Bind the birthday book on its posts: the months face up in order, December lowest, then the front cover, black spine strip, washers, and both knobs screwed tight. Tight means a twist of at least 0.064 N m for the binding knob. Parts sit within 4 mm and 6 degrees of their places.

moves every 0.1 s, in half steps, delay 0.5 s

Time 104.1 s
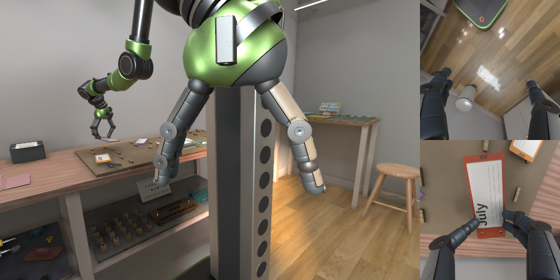C513 R359549514492599492451489414039t500473645i512529647m488529647e430473463 L502518297500600500597500475126t500575645i512426647m488426647e525475377

R510478426505456498500
R511478429505458498500
R509480435503460497500
R509484445503468497500
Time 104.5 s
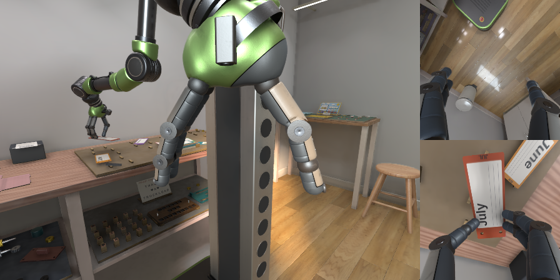C513 R360545501495600496475495403039t500473645i512529647m488529647e439475456 L502518297500600500597500475126t500575645i512426647m488426647e525475377

R505488459501476496500
R505492476501486498500
hold
hold
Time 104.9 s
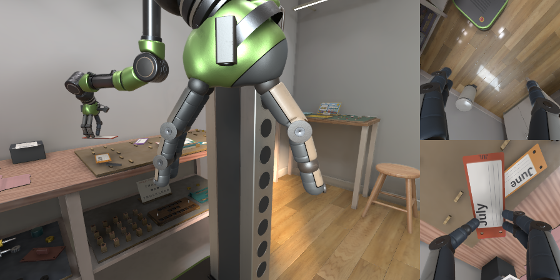C513 R361542490498600498498498400039t500473645i512529647m488529647e445475454 L502518297500600500597500475126t500575645i512426647m488426647e525475377

hold
hold
hold
hold
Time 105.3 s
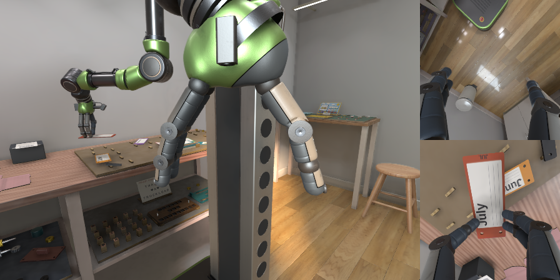C513 R362540482500600500514500401039t500473645i512529647m488529647e449476453 L503518297500600500597500475126t500575645i512426647m488426647e525475377

R499500502
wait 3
B499500500
B495500500
B487500500
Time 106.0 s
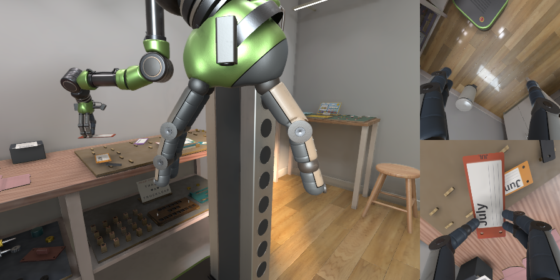C513 R362540481500600500515500401039t500473645i512529647m488529647e449476453 L503518297500600500597500475126t500575645i512426647m488426647e525475377

B478500500
B468500500
B460500500
B453500500
B446500500
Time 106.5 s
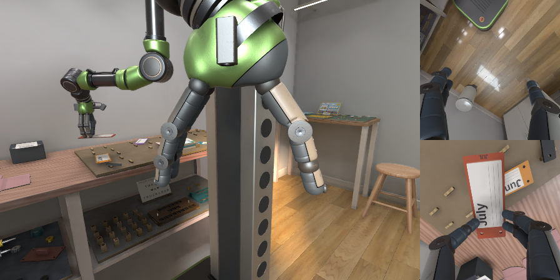C513 R362540482500600500515500401039t500473645i512529647m488529647e451476454 L503519298500600500597500475126t500575645i512426647m488426647e527475379

B441500500
B437500500
B434500499
B431501499
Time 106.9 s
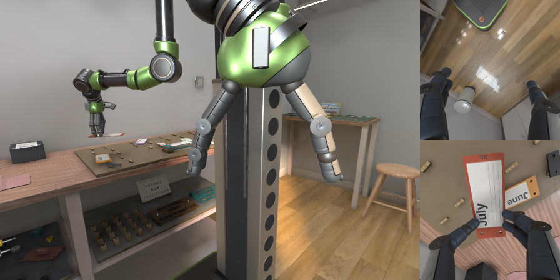C513 R372540490500600500515500401039t500473645i512529647m488529647e460476461 L513518306500600500597500475126t500575645i512426647m488426647e536475386

B430501500
B431500500
B433500500
B436500500
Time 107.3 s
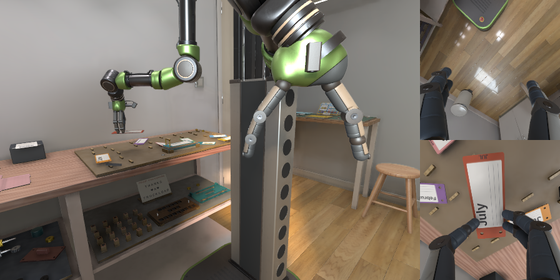C513 R391540506500600500515500401039t500473645i512529647m488529647e479476478 L532518322500600500597500475126t500575645i512426647m488426647e555475402

B440500500
B445500500
B452500500
B459500500
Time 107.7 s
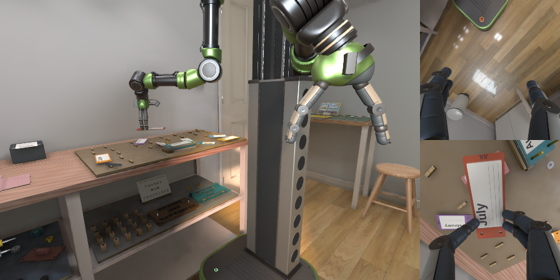C513 R418540529500600500515500401039t500473645i512529647m488529647e508476502 L558518344500600500597500475126t500575645i512426647m488426647e583475426

B467500500
B476500500
B485500500
hold
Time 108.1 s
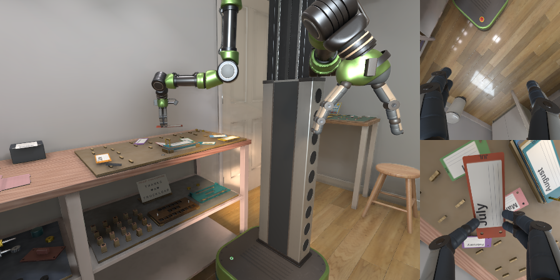C513 R437540545500600500515500401039t500473645i512529647m488529647e526476517 L578518361500600500597500475126t500575645i512426647m488426647e602475441

hold
hold
R501500477500494500500 B499500500
R506500453500486500500
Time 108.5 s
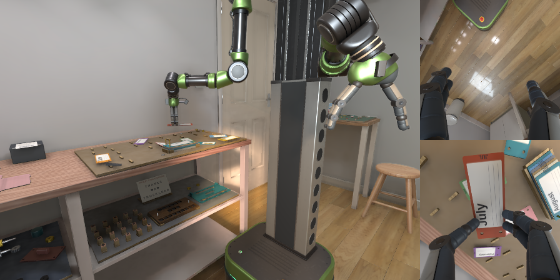C513 R447539554500600500515500401039t500473645i512529647m488529647e535476525 L588518369500600500597500475126t500575645i512426647m488426647e611475449

R513500423500476500500
R513502402500468500500
R511504384500464500500
R509506374500462500500
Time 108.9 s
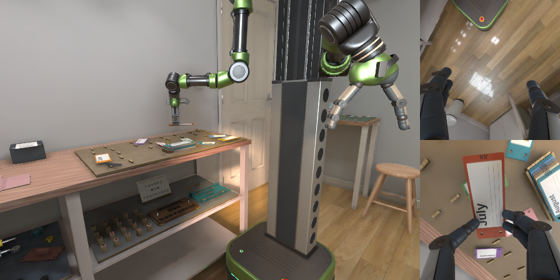C513 R447540554500600500515500401039t500473645i512529647m488529647e535476525 L588518369500600500597500475126t500575645i512426647m488426647e611475449

R510504371498460499500
R512506371498460499500
R512510378497462501500
R511516390497464501500
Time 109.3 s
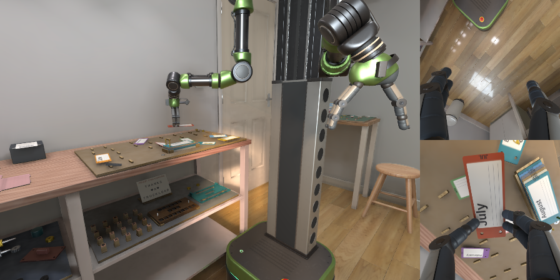C513 R449540540500600501529500404039t500473645i512529647m488529647e540475525 L588518370500600500597500475126t500575645i512426647m488426647e611475449

R509526418497472501500
R505534448498480499500
R503530475498488499500
R501518492
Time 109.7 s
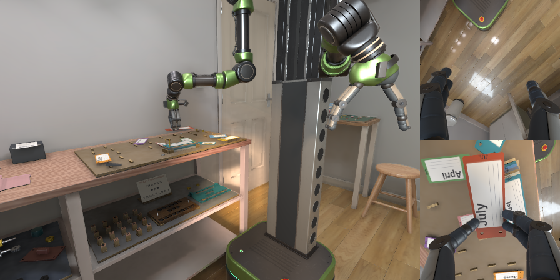C513 R450541520501600501548501412039t500473645i512529647m488529647e541475526 L588518369500600500597500475126t500575645i512426647m488426647e611475449

R501508498
hold
hold
hold
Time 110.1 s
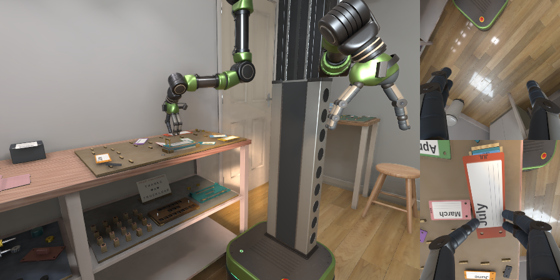C513 R451545505500600501563501423039t500473645i512529647m488529647e539475527 L588518369500600500597500475126t500575645i512426647m488426647e611475449

hold
hold
hold
hold
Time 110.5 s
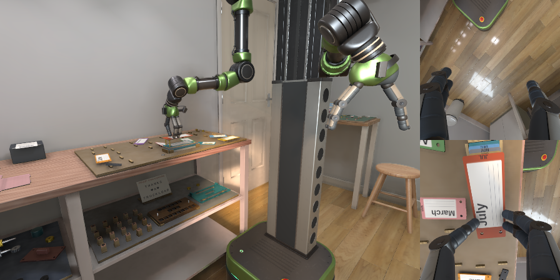C513 R451548503500600500565500424039t500473645i512529647m488529647e539475527 L588518369500600500597500475126t500575645i512426647m488426647e611475449

hold
hold
hold
R500500500
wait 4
R501500503
R501502503
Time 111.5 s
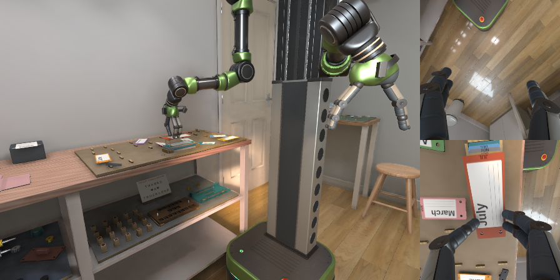C513 R451548503500600500565500424039t500473645i512529647m488529647e538475527 L588518369500600500597500475126t500575645i512426647m488426647e611475449

R502504501
R502506501
R502510501
R502514501
R501522503
R499528502497502501500
R501530503
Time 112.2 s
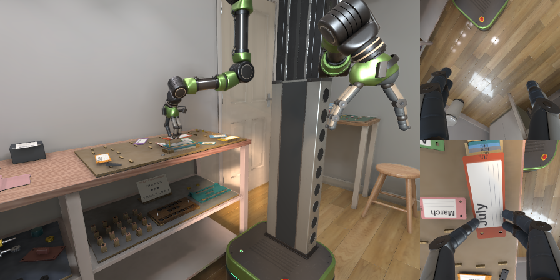C513 R451549503500600500565500424039t500473645i512529647m488529647e538475526 L588518369500600500597500475126t500575645i512426647m488426647e611475449

R502524501
R502518501500500500500
R502512501
Rt500507498i500494498m500494498
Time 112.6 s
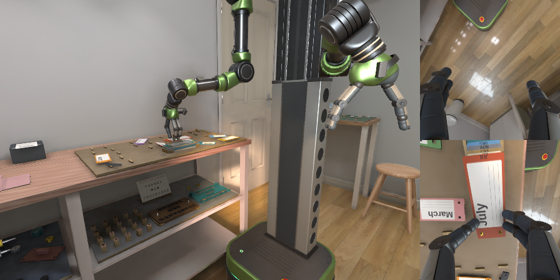C513 R451552503500600500565500424039t500473645i512529647m488529647e537476526 L588518369500600500597500475126t500575645i512426647m488426647e611475449

Rt500498499i500501499m500501499
Rt500492500i500505500m500505500
Rt500491500i500507500m500507500
Ri500505500m500505500
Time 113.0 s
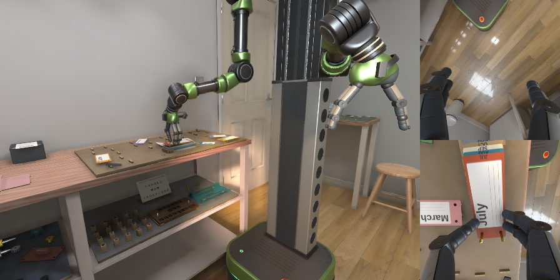C513 R451556503500600500565500424039t500473645i512529647m488529647e537476526 L588518369500600500597500475126t500575645i512426647m488426647e611475449

hold
hold
hold
hold
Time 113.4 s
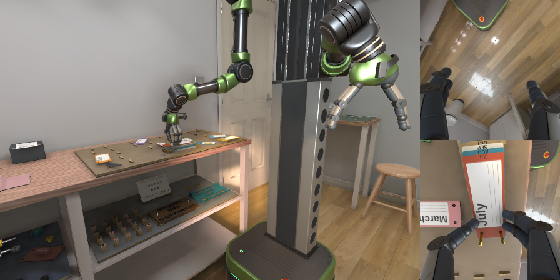C513 R451556503500600500565500424046t500468645i512531647m488531646e536476526 L588518369500600500597500475126t500575645i512426647m488426647e611475449

hold
R502498501
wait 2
R501476503t500502500i500499500m500499500
R500454500500502500500t500505500i500496500m500496500
R498442493500510500500t500502500i500498500m500499500
R497446481499518502500t500506499i500495499m500495499
R494460467497530501500t500499500i500501500m500500501
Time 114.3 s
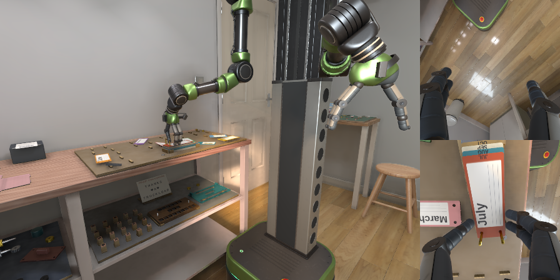C513 R451556503500600500565500424054t500464645i512535647m488535646e537476526 L588518369500600500597500475126t500575645i512426647m488426647e611475449

R489478457497538501500i500501500m500501500
R487490452497542501500
R488496450497544501500m500501500
R488498450497544501500
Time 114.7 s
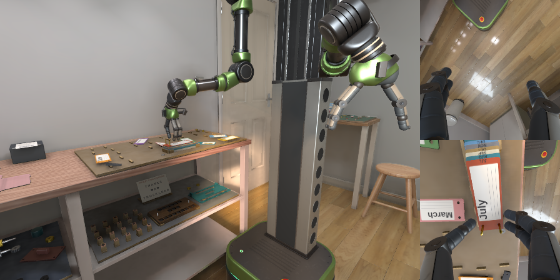C513 R450548502500600500561500421048t500467645i512532646m488532646e537476526 L588518369500600500597500475126t500575645i512426647m488426647e611475449

R488498450497544503500
R489498453497544503500
R489498453496544500500
R489498451496544500500
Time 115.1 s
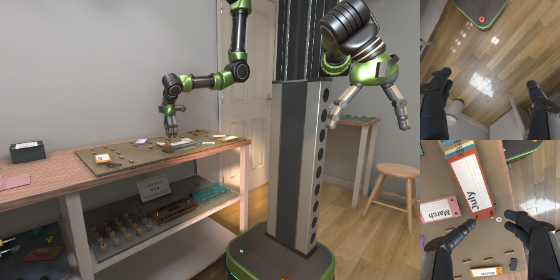C513 R448545494498600498541499409050t500466645i512533646m488533646e530475522 L588518369500600500597500475126t500575645i512426647m488426647e611475449

R488498450496544500500
R488498450496544500500
R488496450496544500500
R488496450496544500500
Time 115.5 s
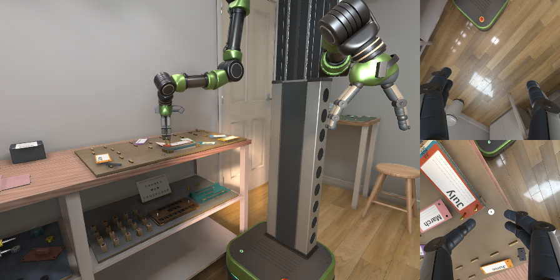C513 R446545486496600497518498402050t500466645i512533646m488533647e523475517 L588518369500600500597500475126t500575645i512426647m488426647e611475449

R489498453494542500500
R488498454494542500500
R489498457494538500500
R491498464496532500500
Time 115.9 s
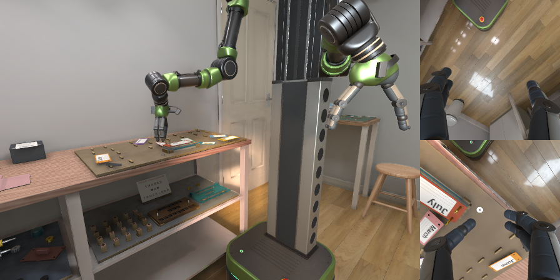C513 R443545476495600496488495401050t500466645i512533646m488533647e513472510 L588518369500600500597500475126t500575645i512426647m488426647e611475449

R494498472496524500500
R498498484498514499500
hold
R502498501500502500500
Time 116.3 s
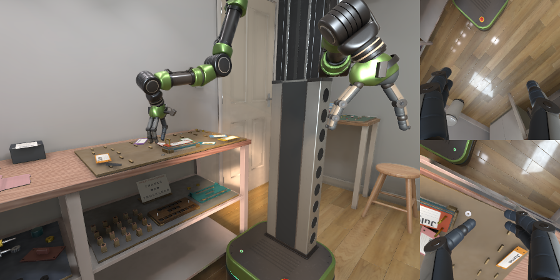C513 R440545468493600494464492407050t500466645i512533646m488533647e506468504 L588518369500600500597500475126t500575645i512426647m488426647e611475449

hold
hold
hold
B504502497
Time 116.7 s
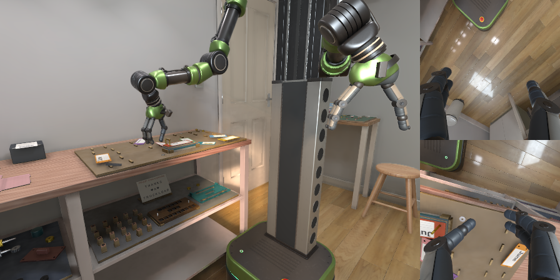C513 R439545464493600494454491412050t500466645i512533646m488533647e503467501 L588518369500600500597500475126t500575645i512426647m488426647e611475449

B511504492
B519507486
B526510480
B532513474
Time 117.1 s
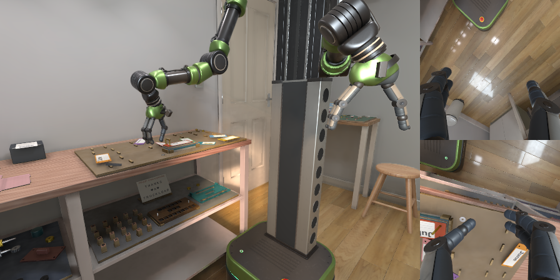C513 R439545464492600494453491412050t500466645i512533646m488533647e503467501 L588518369500600500597500475126t500575645i512426647m488426647e611475449

B538515470
B544517466
B549519462
B553520458
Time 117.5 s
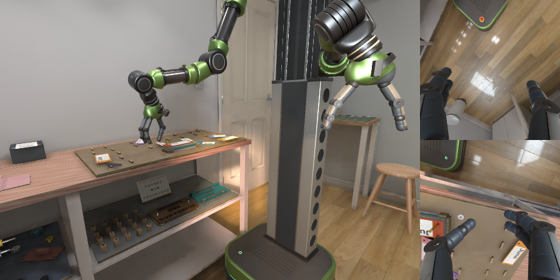C513 R435545464492599494450491414050t500466645i512533646m488533647e499467498 L580518363500600500596500471126t500575645i512426647m488426647e605475441

R500500500 B556521456
B558521455
B559522455
B558522454
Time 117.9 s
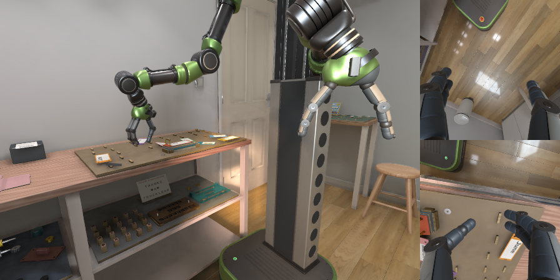C513 R424545461492600495443491419050t500466645i512533646m488533647e493467492 L560518349500600500593500463126t500575645i512426647m488426647e595475428

B557521455
B555520457
B553520459
B548519462
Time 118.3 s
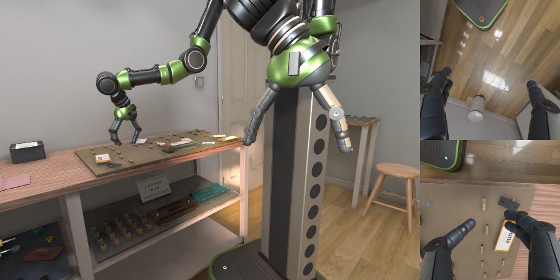C513 R405545460491600496431491428050t500466645i512533646m488533647e476467479 L522519329500600500586500450126t500575645i512426647m488426647e566475400

B543516466
B538514470
B532512475
B524510481
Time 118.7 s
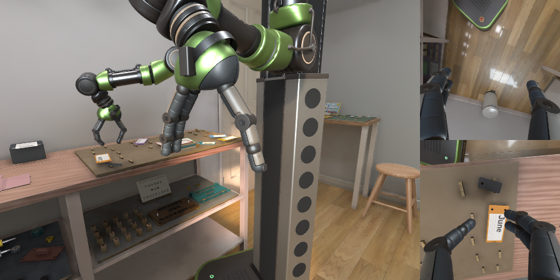C513 R391545462491600497423491437050t500466645i512533646m488533647e466467473 L492519318500600500580500440126t500575645i512426647m488426647e547475385

B517507486
B510504492
hold
hold
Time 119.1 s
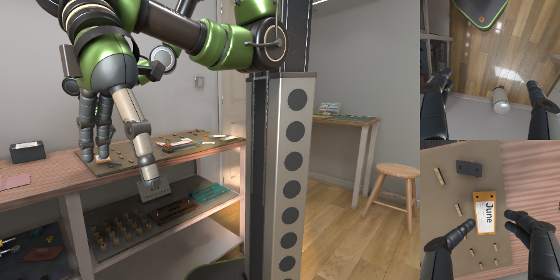C513 R378545465491600498417491445050t500466645i512533646m488533647e452467468 L462519311500600500573500432126t500575645i512426647m488426647e521475370

R516518502500502494500
R526540500502504490500
R531554497501504486500
R529552497501504486500
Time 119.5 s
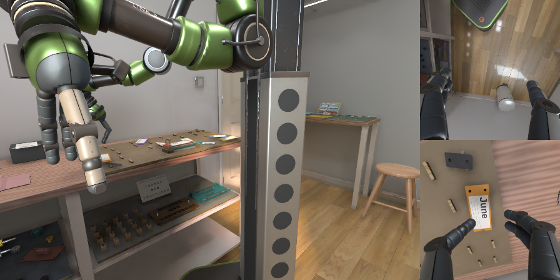C513 R374545466491600499415491448050t500466645i512533646m488533647e449467467 L455519309500600500571500430126t500575645i512426647m488426647e516475367

R522536498502502490500
R513520499
R508508501
hold
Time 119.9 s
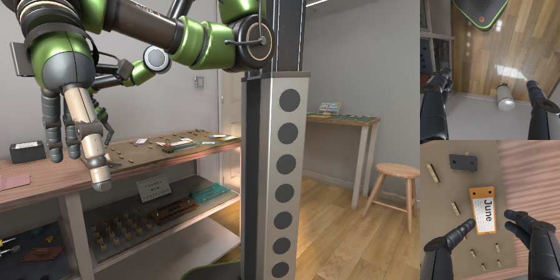C513 R378550466495600499414496449050t500466645i512533646m488533647e447466466 L455518310500600500571500430126t500575645i512426647m488426647e515475367

hold
hold
hold
hold
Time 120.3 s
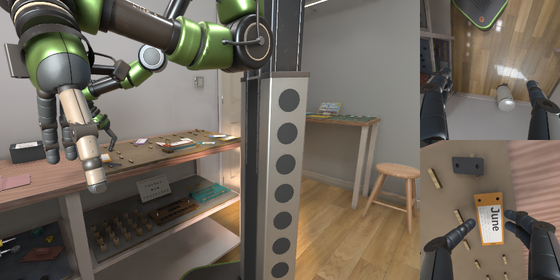C513 R381556466500600500414500450050t500466645i512533646m488533647e445465466 L455518310500600500571500430126t500575645i512426647m488426647e515475367

hold
hold
R503512499
R501526498
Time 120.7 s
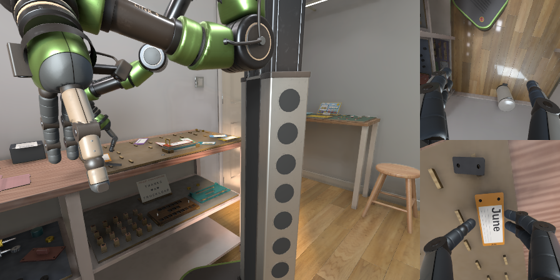C513 R381556466500600500414500450050t500466645i512533646m488533647e444465466 L455518310500600500571500430126t500575645i512426647m488426647e515475367

R499532497
R499528497
R500520500
R502514501
hold
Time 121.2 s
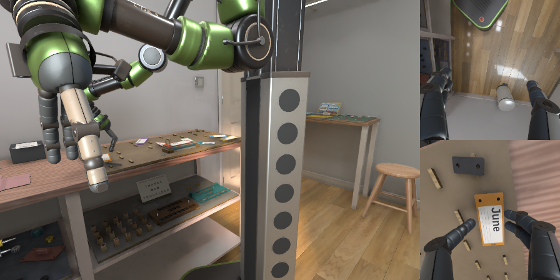C513 R381557466500600500414500450050t500466645i512533646m488533647e443464466 L455518310500600500571500430126t500575645i512426647m488426647e515475367

hold
hold
Rt500504500i500496500m500496500
Rm500495500
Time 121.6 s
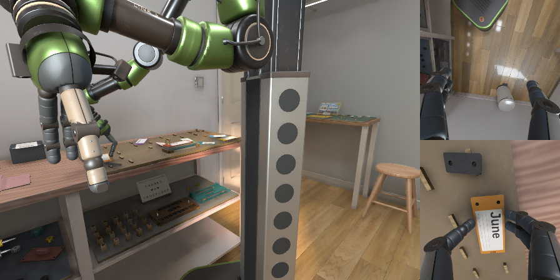C513 R380562465500600500414500450050t500466645i512533646m488533647e439462465 L455518310500600500571500430126t500575645i512426647m488426647e515475367

Rt500504500i500495500m500495500
Rt500504500i500495500m500495500
Rt500504500m500495500
Rt500504500i500501500m500495500
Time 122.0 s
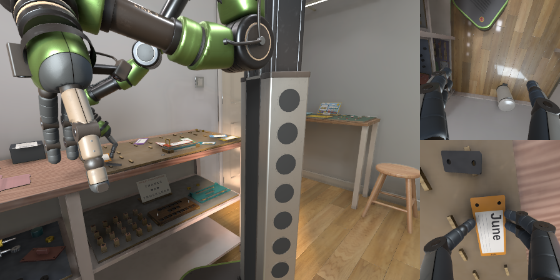C513 R381562465500600500414500450049t500467645i512532646m488533647e439462465 L455518310500600500571500430126t500575645i512426647m488426647e515475367

Rt500502500i500499500m500498500
Rt500506499i500495499m500495499
Rt500510497i500492498m500492497
Rt500511497i500491498m500491497
